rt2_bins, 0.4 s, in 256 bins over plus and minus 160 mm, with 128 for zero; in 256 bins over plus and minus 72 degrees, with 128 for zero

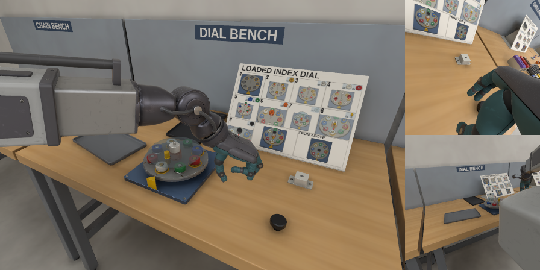R 582 -415 111, 0 1 -100, 65 -76 -1, 47, tips 15 16 122, 24 78 123, 7 78 123, -9 31 78, -18 32 70. Base. Camera 138 -590 494, 74 45 -50, 50 -86 -3

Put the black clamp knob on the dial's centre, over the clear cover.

0 121 57 102 128 129 138 126 128 128 128 128 128 128 128 128 128 128 128 128 128 128 128 128 128 128
